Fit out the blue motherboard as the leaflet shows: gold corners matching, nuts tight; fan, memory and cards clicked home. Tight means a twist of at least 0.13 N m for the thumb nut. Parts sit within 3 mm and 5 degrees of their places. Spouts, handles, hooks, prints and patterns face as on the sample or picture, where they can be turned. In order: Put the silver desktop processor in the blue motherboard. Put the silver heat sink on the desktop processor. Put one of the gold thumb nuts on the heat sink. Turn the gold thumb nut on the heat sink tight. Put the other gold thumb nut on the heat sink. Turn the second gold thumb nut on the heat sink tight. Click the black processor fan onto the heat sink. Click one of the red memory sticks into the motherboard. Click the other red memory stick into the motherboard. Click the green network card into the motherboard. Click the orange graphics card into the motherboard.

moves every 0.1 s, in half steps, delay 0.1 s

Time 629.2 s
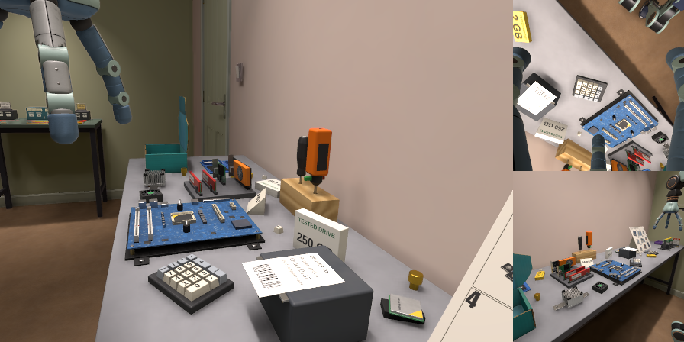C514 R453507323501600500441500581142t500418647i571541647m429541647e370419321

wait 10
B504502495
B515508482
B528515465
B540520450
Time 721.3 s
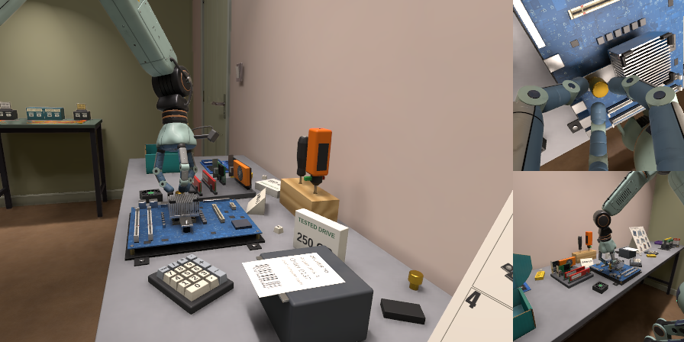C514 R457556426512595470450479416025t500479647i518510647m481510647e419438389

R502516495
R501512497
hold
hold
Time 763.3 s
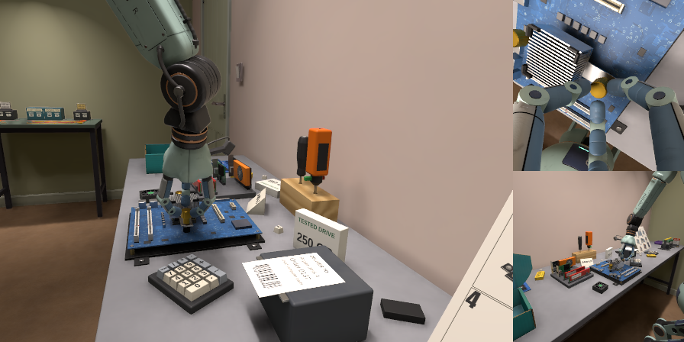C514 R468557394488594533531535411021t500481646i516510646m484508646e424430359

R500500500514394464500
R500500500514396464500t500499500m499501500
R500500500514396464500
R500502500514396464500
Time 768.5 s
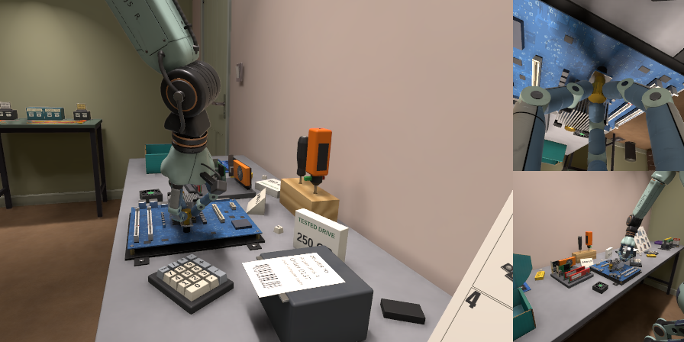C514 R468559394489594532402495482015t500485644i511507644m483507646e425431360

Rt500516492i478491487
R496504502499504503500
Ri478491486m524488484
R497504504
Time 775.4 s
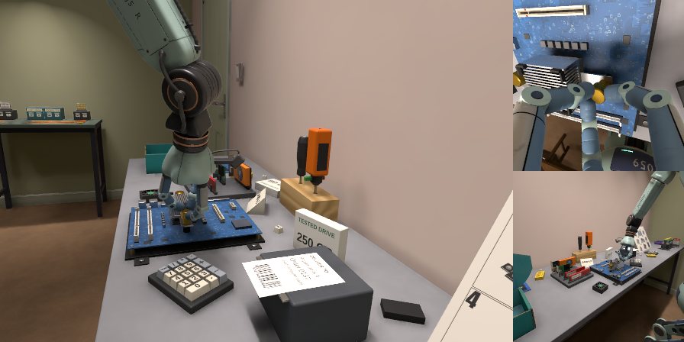C514 R469558394489594532467527410011t500490641i508512643m486491641e425431360

R492508502488598535500
R492508502486596536500
R493510504487598537500
R493510504488592535500
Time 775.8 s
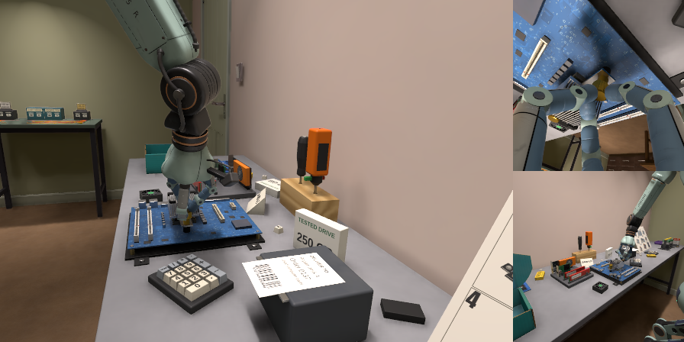C514 R469558394490594533411505456008t500490641i510511644m490492639e424430359

R493512504491556522500i481485486
R493512504t500510496i481484486
R493512504497502504500
R493512504499500503500
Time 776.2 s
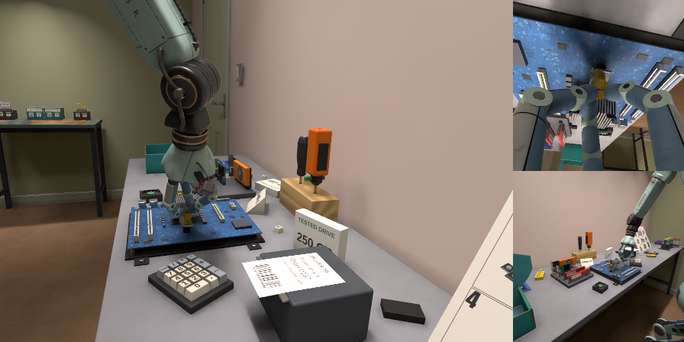C514 R469557394489594533401490498008t500491641i510510644m490493639e424430359

Ri482485486m517500491
R494510505t500505498i487489491m512503495
R494506505t500496503i499495499m501509503
R494500505t500489505i507500502m492514506
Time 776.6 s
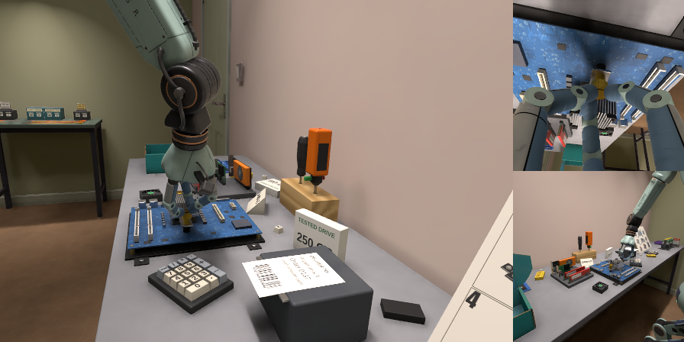C514 R469557394489594532401489499007t500491641i509510644m490493640e424430359

R494492505t500488505i509501503m491514506
R497488504t500488505i510502503m493510504
R500488500t500493503i505501502
R502492499t500499500i501500500
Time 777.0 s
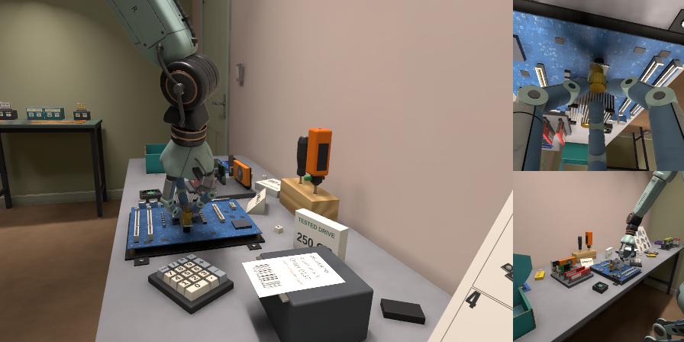C514 R468555395488594532401488498024t500479647i517510646m482508646e423429359

Rt500502499i499500500
hold
hold
R500500500505464488500
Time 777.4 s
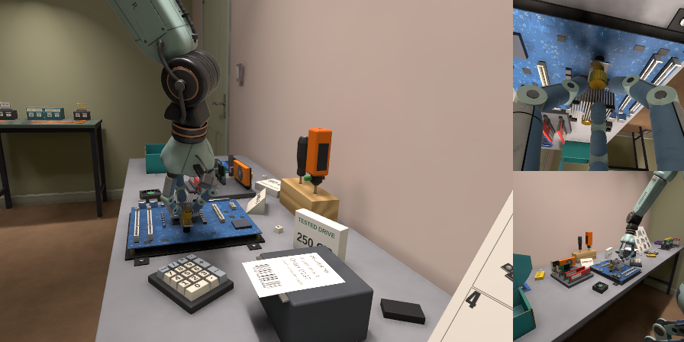C514 R468554395488594532401488498026t500479647i518510647m482510647e422429359

R500500500510426475500
R500502500512412470500
R500502500512410470500
R501500497512412470500
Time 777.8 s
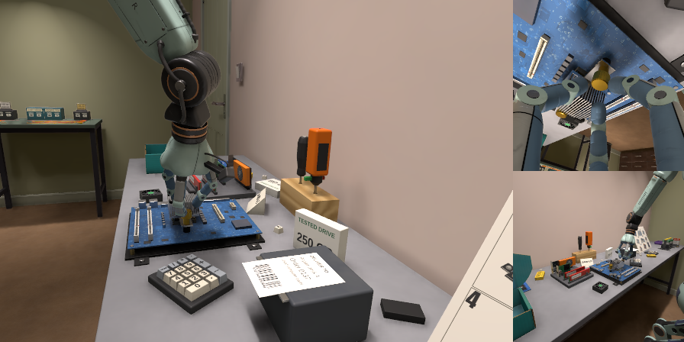C514 R468555395488594532414507449026t500479647i518510647m482510647e422429359

R501500497514410469500
R500500500514410469500
R500502500512408470500
R500502500512410470500
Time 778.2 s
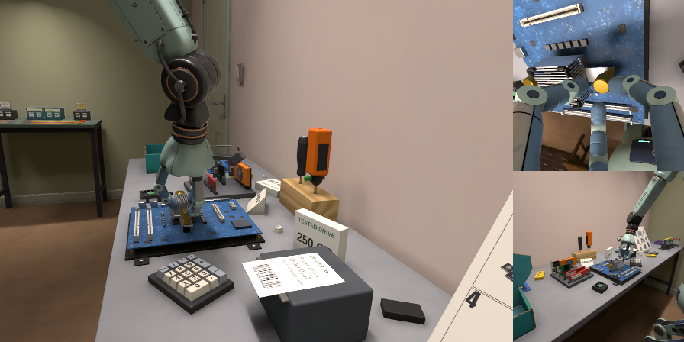C514 R468555394488594533468528409026t500479647i518510647m482510647e422429359

R500500500512410470500
R502500499512410470500
R502500499512410470500
R500502500512410470500
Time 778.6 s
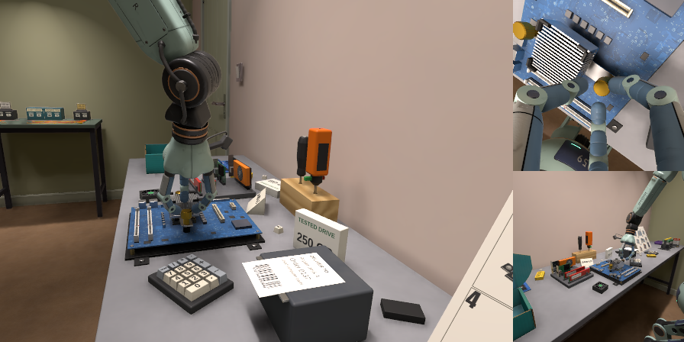C514 R468555394488594532539534414026t500479647i518510647m482510647e423429359

R500502500512410470500
R499500498512410470500
R501500497512410470500
R500500500512410470500
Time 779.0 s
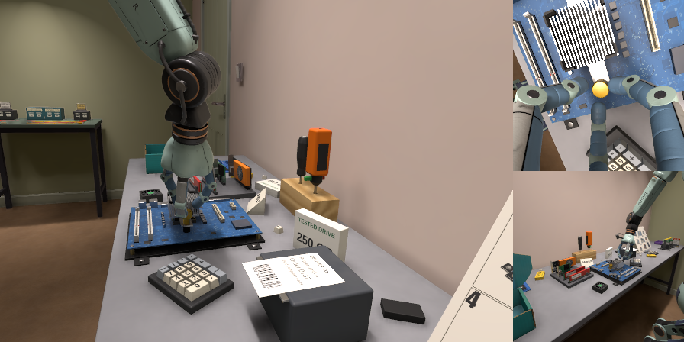C514 R468555394488594532589524462026t500479647i518510647m482510647e423429359

R500502500512410470500
R500502500512410470500
R500500500512412470500
R500500500512412470500
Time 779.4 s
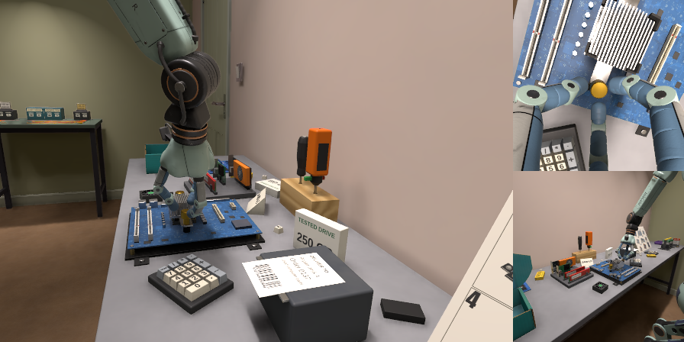C514 R468555394489594532596502528026t500479647i518510647m482510647e423429359

R499500498512410470500
R501502497512410470500
R502502499512410470500
R500500500512410470500
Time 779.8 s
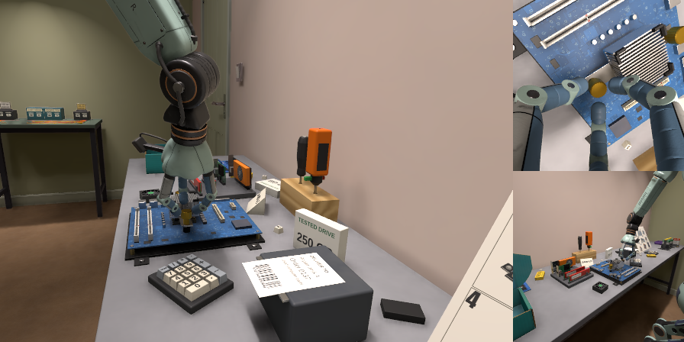C514 R468555394489594532556479580026t500479647i518510647m482510647e423429359

R500500500511408468500
R500500500511410468500
R500502500510418471500
R500502500506450484500
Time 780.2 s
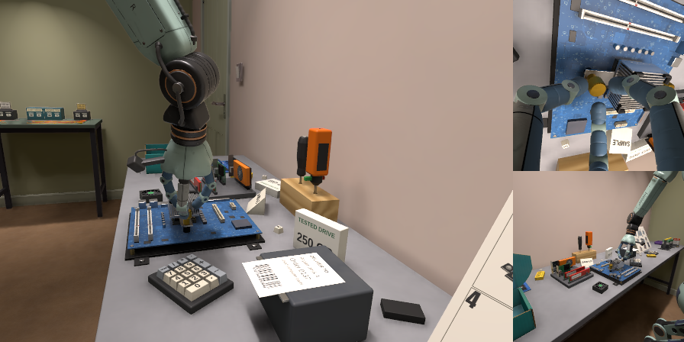C514 R468555394490594532488466593026t500479647i518510647m482510647e423429359

R500500500502482495500
hold
hold
R501500497505464487500
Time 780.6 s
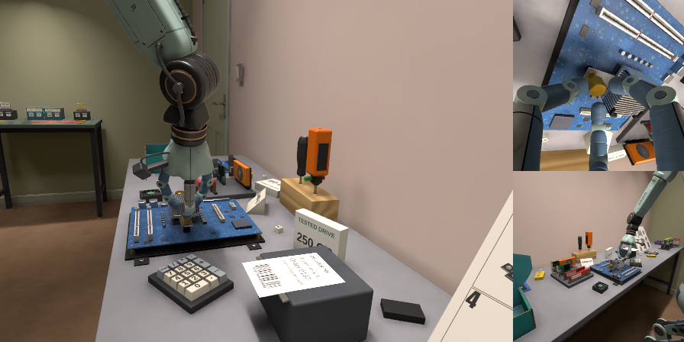C514 R468556394489594532472466590026t500479647i518510647m482510647e423429359

R501500497510426475500
R501500497510410471500
R502502499511416472500
R499508503506446481500
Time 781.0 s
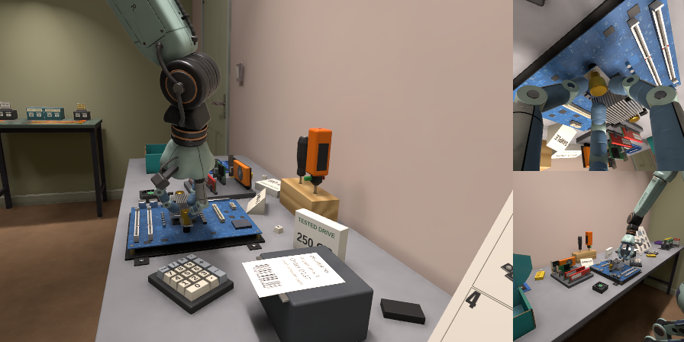C514 R469556393489594532427470561026t500479647i518510647m482510647e423429359

R497514504
R498516505
R498514505
R499508503
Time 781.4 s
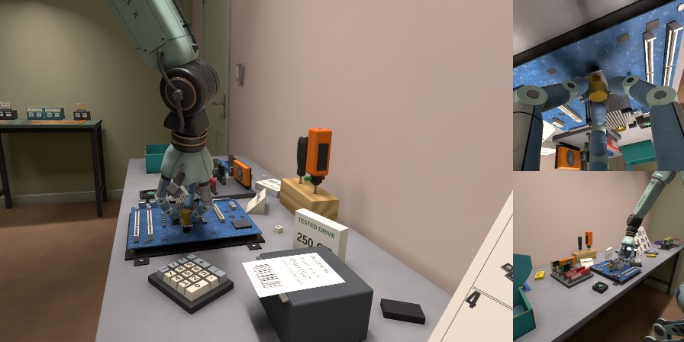C514 R468558394489594532417474549026t500479647i518510647m482510647e425430360

hold
hold
hold
R500500500496542515500t500505500i495498500m504497500
R500500500490586529500
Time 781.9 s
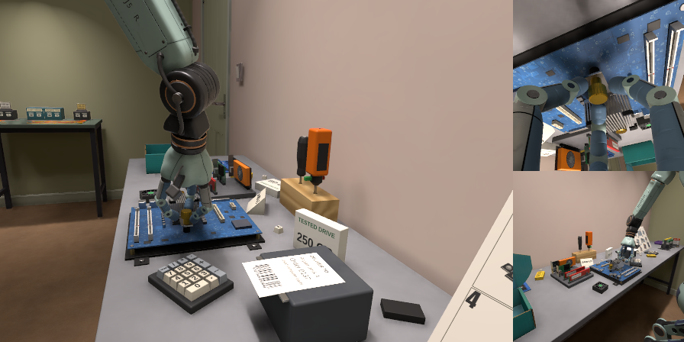C514 R468559394489594532419473552025t500479647i518510647m482510647e425431360

R500500500486602536500t500501499i498499499m502499499
R500500500486604536500t500505497i493496496m508495495
R500500500488602535500t500511494i486492491m515491490
R500500500488604535500t500516492i479488486m522487486
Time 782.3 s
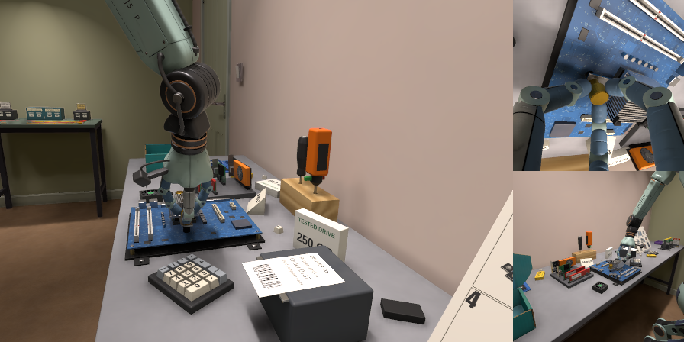C514 R468559394489594532485466593018t500483645i515508646m485510646e425431360

R500498500488602535500t500517491i476488484m523485484
R499498498486604536500t500511494i481493489m515488490
R499498498487604537500t500511495i480496490m513486492
R500498500489604537500t500511495i477497489m512483491
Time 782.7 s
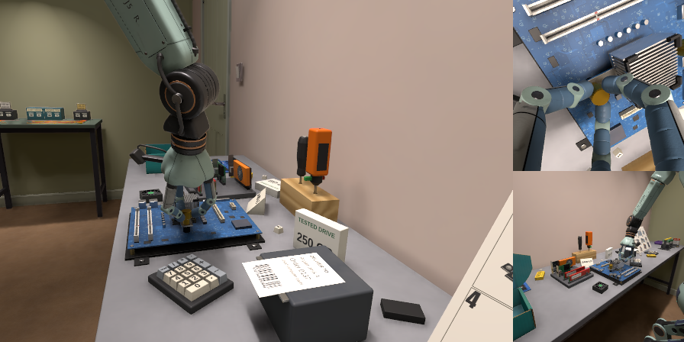C514 R468559394490594532561481577016t500485644i516503645m490513644e425431360

R502498499488606535500t500513494i475497487m513480489
R501498497488602535500t500515492i472498485m514477487
R501500497489602537500t500516491i471499484m514475486
R501500497488600535500i471502484m512473486
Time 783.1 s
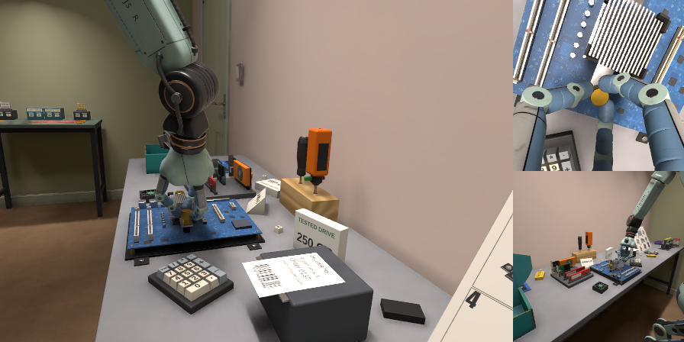C514 R468559395490594533599506513015t500485645i515499645m493515644e425431360

R499500498500500500500t501515491i472506486m509471487
R499500498t501516491i473509487m507468487
hold
Rt501517490i474509488m509468485
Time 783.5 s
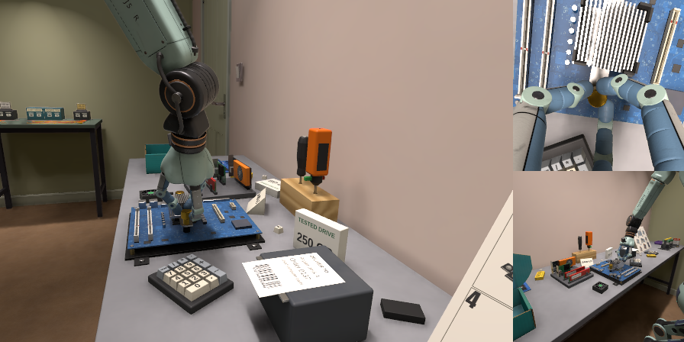C514 R468559396490594533600510503014t500485645i512499643m491515644e425431360

R499502494
Rt501517490i476510489
Rt501526483i466504479m521462471
R499502494501502502500t501528480i464502476m523461467
R499502494500510500500t501528480i464503477m523460468
R498502492498518501500t502528480i464504477m522459468
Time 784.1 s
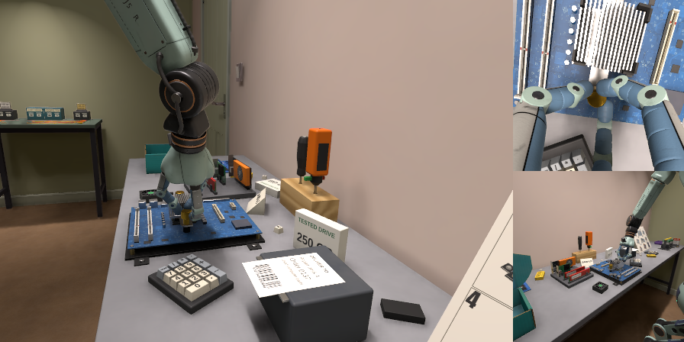C514 R468559396490594533600510502013t500485645i511500642m491514645e425431360

R498502492499524503500t502528479i464505477m521458467
R498502492501528502500t502528480i464506478m521458467
R498502492500528500500t502528480i464507478
R499502494498528501500t502528480
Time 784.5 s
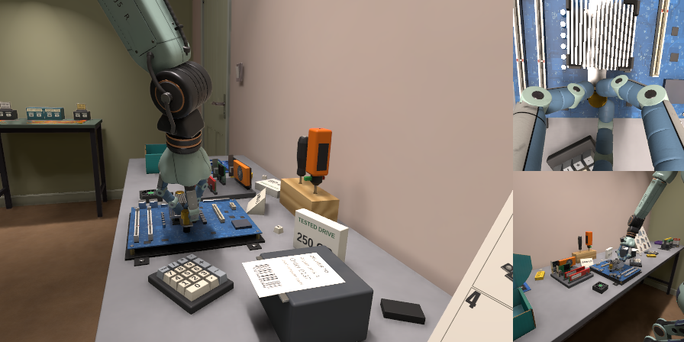C514 R468559396496594534598510486012t500486644i511499642m492515644e423429359

R499502494499522503500t502527481i463508478
Rt502527481
R498502492500504500500t502527481
Rt502527481
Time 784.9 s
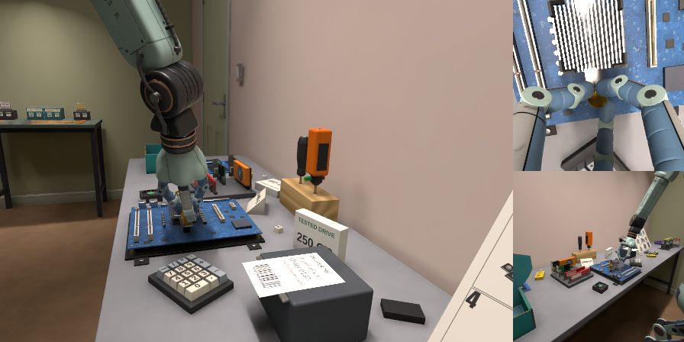C514 R468559396501594534595510472012t500486644i511499642m492516644e421429359

Rt502527481
Rt502526482i464506478m521459467
R501500493t501513492i480503491m518477483
Rt500499500i500500501m500500501
R499488494t500498500i502501500m498501500
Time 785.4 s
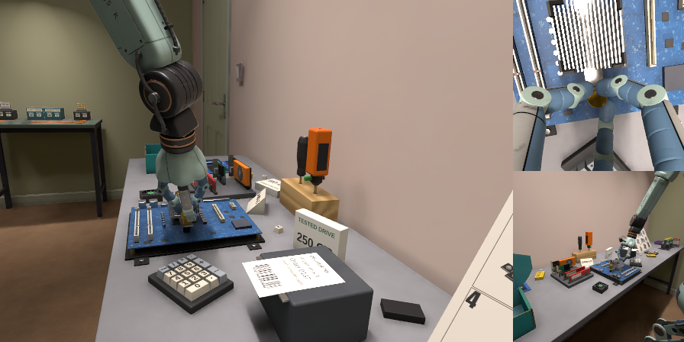C514 R468559396501594534595509471013t500486644i511499642m492515644e421428359

R496470497t500497500i503504500m495502500
R485460519497506504500t500488500i512511501m486504500
R467460552492516506500t500475502i522518504m474507502
R454466574487524509500t500476502i522518504m474507502
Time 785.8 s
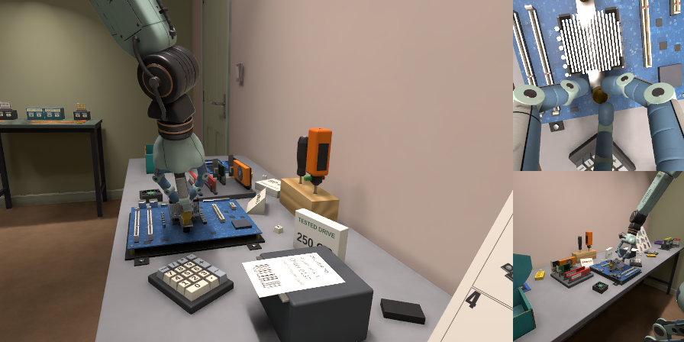C514 R466553398501594533594511467030t500476645i519505643m484519645e416426358

R446470585485530510500i516514502m482504501
R443480588485534510500t500493500m491501500
R442488591485536510500
R444500590484536508500
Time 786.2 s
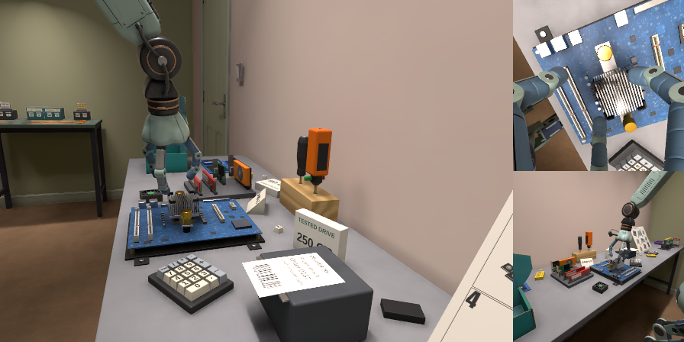C514 R454547416501598522583512446072t500455647i538521646m462523646e409424361

R444510590486538507500i501501500
R443520588486538507500
R444528585485536505500
R446534585486534503500
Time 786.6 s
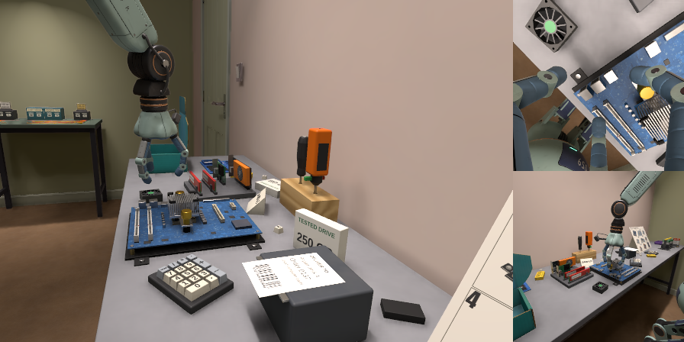C514 R443549433500599511568508427074t500455646i539522646m461523646e410427373

R450536580487530502500
R458530565492524502500
R469524546494518501500
R482514527
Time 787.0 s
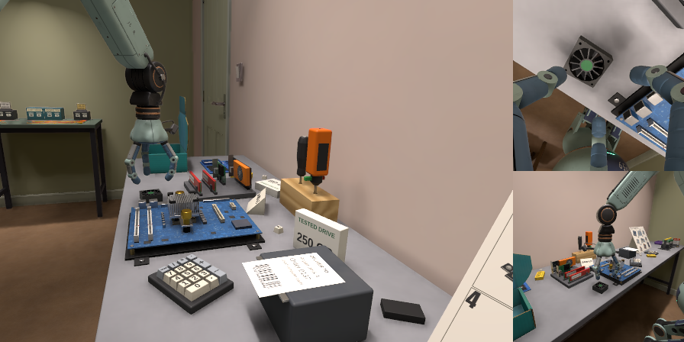C514 R432557451500600501549501413074t500455646i539522646m461523646e411435389

R492506511
hold
hold
R502502499500502500500
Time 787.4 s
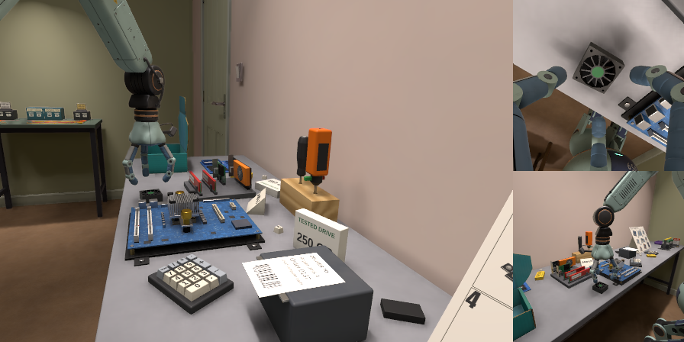C514 R430558453500600500547500412074t500455646i539522646m461523646e411437393

R501516506
R499532512
R499540512
R501538506
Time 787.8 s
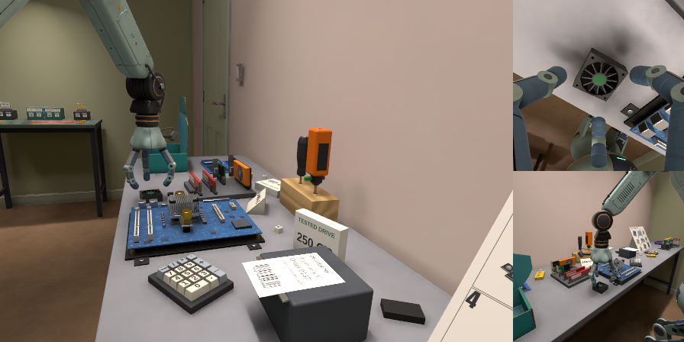C514 R430562454499600500546500411074t500455646i539522646m461523646e412439395

R501530502
R500524500
R500516500
R500510500
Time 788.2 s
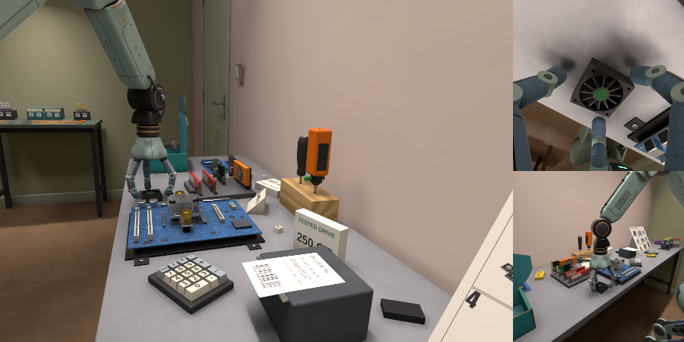C514 R430568455499600500546500411074t500455646i539522646m461523646e414442399

hold
hold
hold
Rt500512500i490494500m510494500
hold
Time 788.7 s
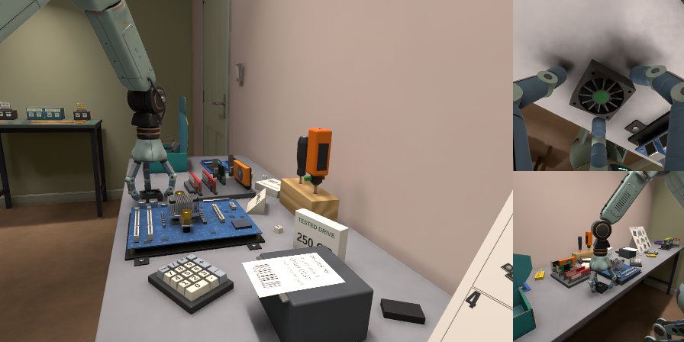C514 R430570455500600500546500411074t500455646i539522646m461523646e414443400

Rt500512500i490494500m510494500
Rt500508500i499500500m501500500
Rt500504498i491497497m509496497
Rt500513494i477489491m522488491
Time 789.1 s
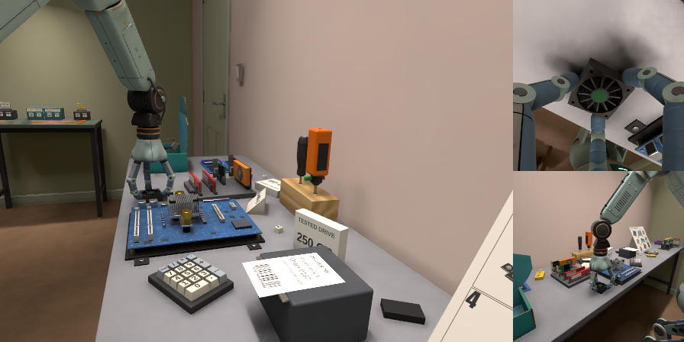C514 R430570455500600500546500411055t500469647i533518647m467518647e414443400

Rt500521490i466482483m533481483
Rt500522490i466482483m534482483
Rt500521491
Rm534484484
hold
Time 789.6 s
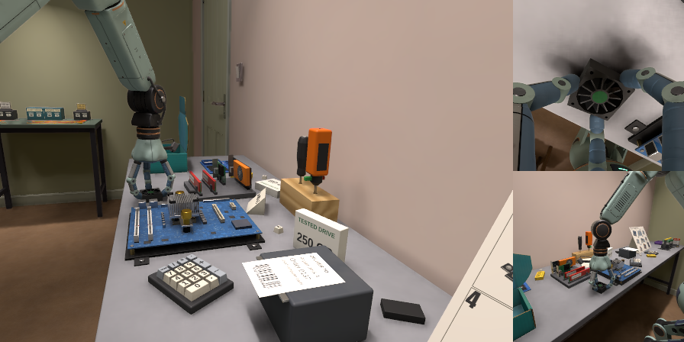C514 R430570455500600500546500411050t500470645i531516646m469516646e414443400

hold
R500488500
R501472497
R509454487500502500500
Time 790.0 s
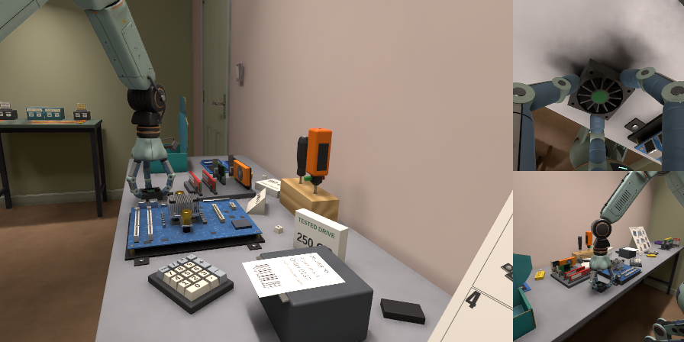C514 R430568455500600500546500411050t500470645i532515646m469516646e414442399

R518442473500504500500
R533440455500506500500
R546444440499506498500
R552454430497506499500i466485483m534485483
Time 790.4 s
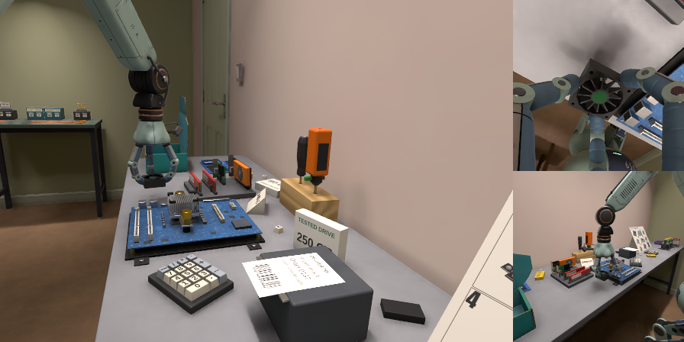C514 R434557449500600500543500410050t500470645i532515646m469516646e412436390

R556460424497508499500
R559466420497508499500
R559472420497508499500
R557476421497508499500
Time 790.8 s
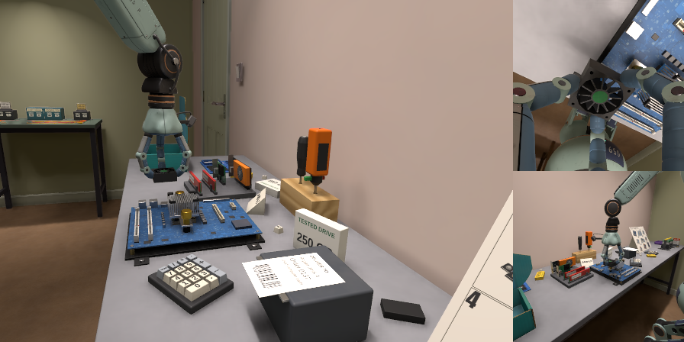C514 R448548431500600499538499408050t500471645i532516646m469516646e412429377

R559478420497508499500
R555484426497506499500
R548494434497504499500
R532512456499504498500
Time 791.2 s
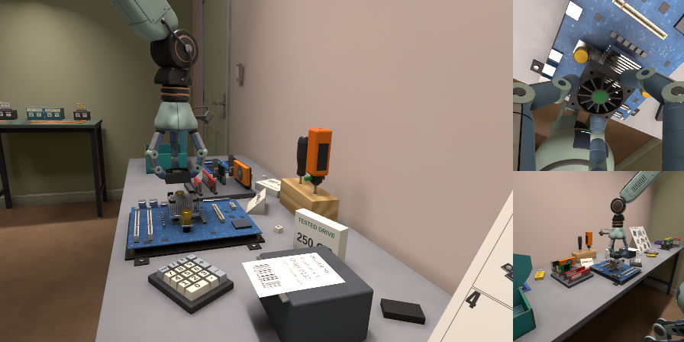C514 R460544414501600498533498406050t500471645i532516646m469516646e412426368

R514526482
R503522496
hold
R500500500
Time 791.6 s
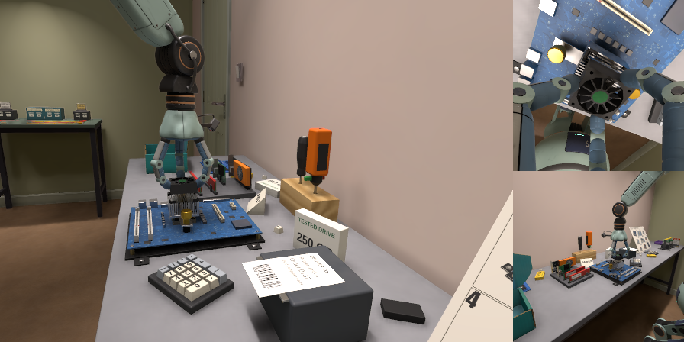C514 R463548410501600498532498405050t500471645i532516646m469516646e414427368

hold
hold
R501508502498500501500
R499514503
R499512503
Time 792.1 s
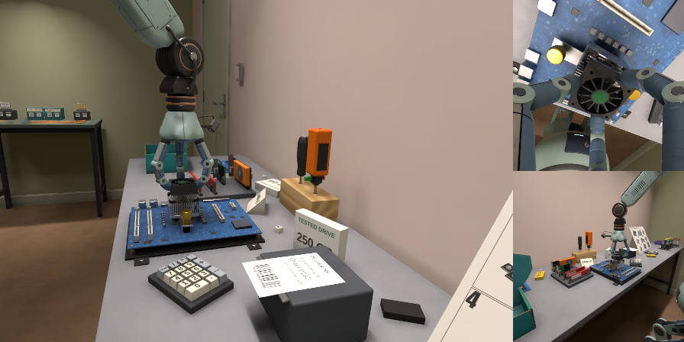C514 R463549410501600497532497405050t500471645i532516646m469516646e415428368

Rt500520492i465486483m535486483
hold
hold
R501502502501502502500
R501504502
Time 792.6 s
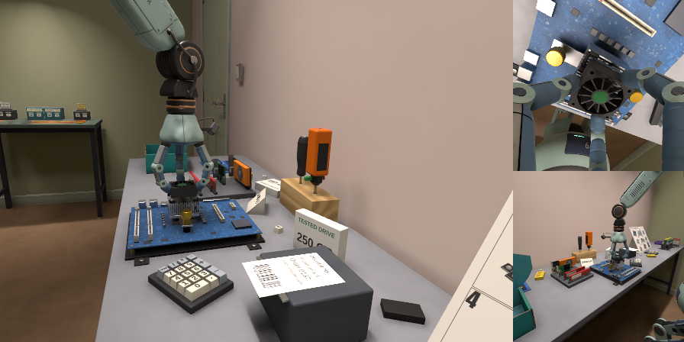C514 R463550410501600497532497405050t500471645i532516646m469517646e416428369

R500508500
R500510500
R500510500
R500510500
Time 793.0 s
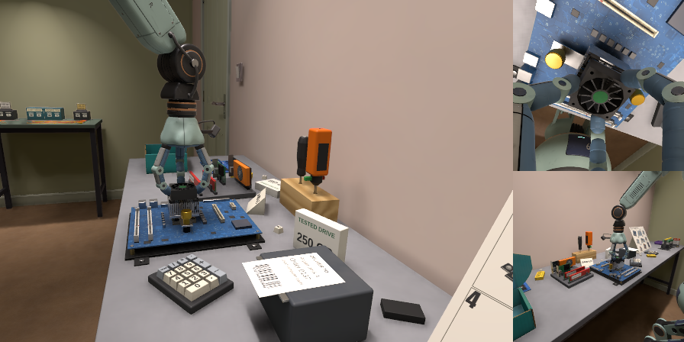C514 R463551411500600498531498405050t500471645i532516646m469517646e417429370

R500512500
R500514500
R500498500
hold
